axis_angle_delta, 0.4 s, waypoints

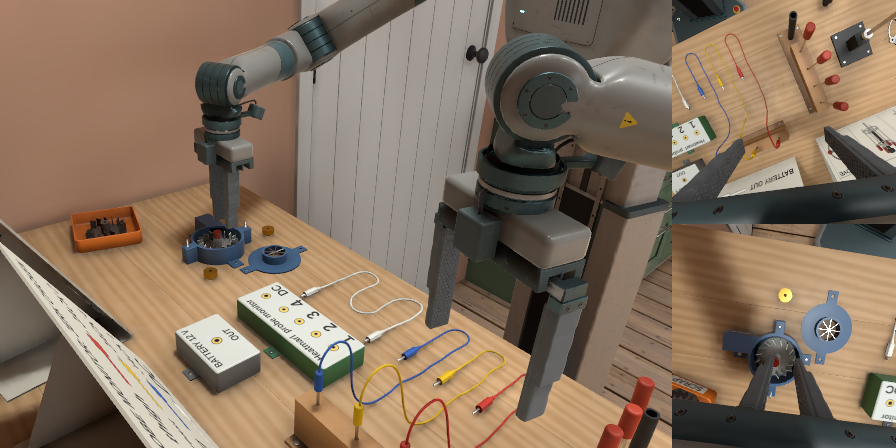R 633 -233 880, 0 0 -100, -27 96 0, 32. L 579 428 1036, 0 0 -100, 0 100 0, 128. Base. Camera 915 746 1396, -42 -78 -46, -89 45 5

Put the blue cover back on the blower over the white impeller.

right position: -7.5 5.6 -1.6; rotation: -0.64 0.77 0.02 0.1; gripper: 7.0
left position: 0.0 0.0 0.0; rotation: 0.31 -0.95 0.08 0.1
base: 0.0 0.0 0.0
